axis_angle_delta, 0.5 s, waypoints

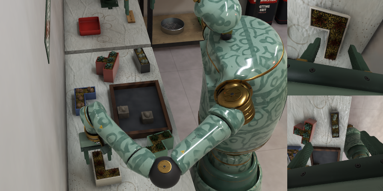R 401 -420 280, 0 -1 -100, -90 -44 0, 110. L 535 260 79, 0 0 -100, 97 23 0, 64. Base. Camera 374 1191 1191, 0 -75 -66, -100 -1 0

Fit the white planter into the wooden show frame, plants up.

left position: -0.1 0.1 -4.2; rotation: 0.01 0.06 -1.00 0.5
